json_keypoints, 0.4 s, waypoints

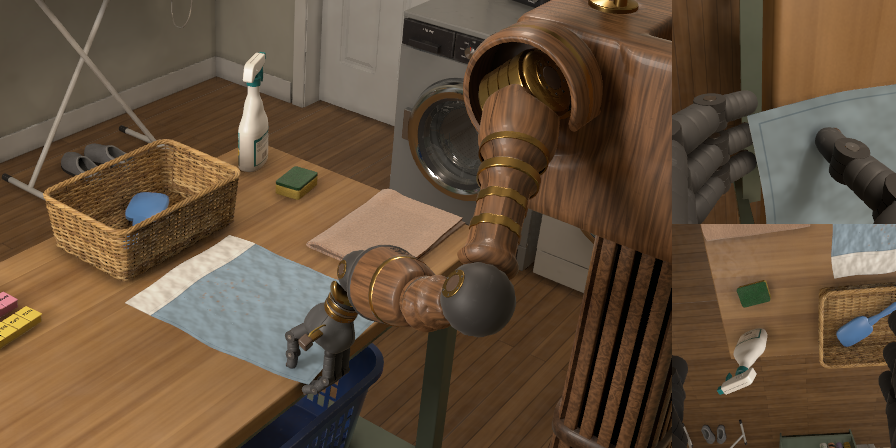R 672 31 543, 0 0 -100, 0 100 0, 126, tips 0 -75 145, 23 74 147, 0 74 147, -23 74 147. L 306 445 8, 31 19 -93, 95 -4 31, 38, tips 0 30 145, 23 -26 146, 0 -25 147, -23 -26 147. Camera -537 1539 1129, 51 -70 -51, -79 -61 5
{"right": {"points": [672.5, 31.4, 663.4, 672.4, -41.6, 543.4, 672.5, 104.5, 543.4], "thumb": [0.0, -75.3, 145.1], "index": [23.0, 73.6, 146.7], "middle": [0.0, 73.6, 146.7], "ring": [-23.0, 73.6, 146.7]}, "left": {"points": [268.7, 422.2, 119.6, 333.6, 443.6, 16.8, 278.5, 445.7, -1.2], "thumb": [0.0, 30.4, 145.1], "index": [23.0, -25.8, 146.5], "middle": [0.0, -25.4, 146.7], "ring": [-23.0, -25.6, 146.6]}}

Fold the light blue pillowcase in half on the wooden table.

{"right": {"points": [672.5, 31.8, 663.3, 672.5, -41.3, 543.4, 672.4, 104.8, 543.3]}, "left": {"points": [263.6, 422.9, 118.5, 321.1, 444.1, 13.1, 279.8, 445.4, -0.3], "thumb": [0.0, 22.3, 144.2], "index": [23.0, -19.2, 146.5], "middle": [0.0, -17.9, 146.2], "ring": [-23.0, -19.1, 146.7]}}
